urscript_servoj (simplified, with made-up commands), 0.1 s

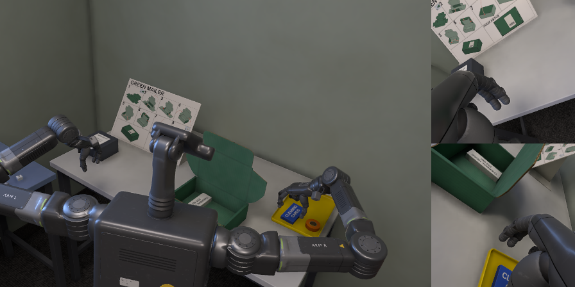R joints 108 82 -94 96 123 -70 -53, 450 -381 110, 1 5 -100, 46 89 5, 71, tips 15 4 124, 24 90 125, 6 90 125, -10 40 66, -22 39 59. L joints 105 92 -73 125 89 -76 25, 401 368 178, -1 0 -100, -98 17 1, 48, tips 15 -15 124, 24 -78 126, 6 -78 125, -10 -40 66, -22 -39 60. Torso joints 191. Base. Camera -678 -199 1016, 85 9 -52, 17 -98 10
right: servoj([1.8887, 1.4348, -1.6434, 1.6826, 2.1486, -1.2207, -0.9190])
right: rq_move(65)
right: set_thumb([0.015, 0.004, 0.124])
right: set_index([0.024, 0.090, 0.125])
right: set_middle([0.006, 0.090, 0.125])
right: set_ring([-0.010, 0.040, 0.066])
right: set_little([-0.022, 0.039, 0.059])
left: servoj([1.8404, 1.6044, -1.2760, 2.1879, 1.5449, -1.3270, 0.4356])
left: rq_move(128)
left: set_thumb([0.015, -0.015, 0.124])
left: set_index([0.024, -0.078, 0.126])
left: set_middle([0.006, -0.078, 0.125])
left: set_ring([-0.010, -0.040, 0.066])
left: set_little([-0.022, -0.039, 0.060])
set_torso([0.191])
set_base([0.000, 0.000, 0.0000])

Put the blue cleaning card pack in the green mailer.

right: servoj([1.9634, 1.2800, -1.7799, 1.4415, 2.2200, -1.2107, -1.0410])
right: set_index([0.024, 0.091, 0.125])
right: set_middle([0.006, 0.091, 0.126])
right: set_ring([-0.010, 0.040, 0.065])
right: set_little([-0.021, 0.039, 0.059])
left: servoj([1.8502, 1.6030, -1.2656, 2.1860, 1.5541, -1.3400, 0.4347])
left: set_thumb([0.015, -0.016, 0.124])
left: set_little([-0.021, -0.039, 0.059])
set_torso([0.187])
set_base([0.000, 0.000, 0.0001])
